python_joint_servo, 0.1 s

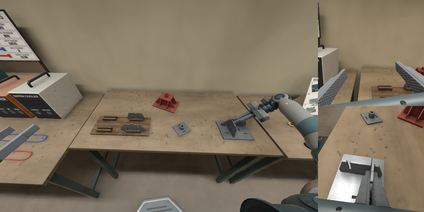R joints 30 65 -22 62 -73 95 -96, 537 -577 59, 10 66 -75, 99 -15 0, 6. L joints -16 25 63 140 -95 65 -7, 425 483 300, 97 -22 -7, -20 -95 23, 128. Torso joints 757. Base. Camera 136 -11 638, 73 -8 -68, -11 -99 0
right.servo_j([0.532, 1.131, -0.378, 1.085, -1.270, 1.653, -1.683])
right.gripper.move(0.006)
left.servo_j([-0.271, 0.429, 1.094, 2.442, -1.663, 1.135, -0.125])
left.gripper.move(0.128)
torso.move(0.757)
base.move(0.000, 0.000, 0.000)

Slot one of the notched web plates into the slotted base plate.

right.servo_j([0.530, 1.127, -0.379, 1.080, -1.271, 1.650, -1.689])
right.gripper.move(0.000)
left.servo_j([-0.271, 0.428, 1.094, 2.441, -1.662, 1.135, -0.126])
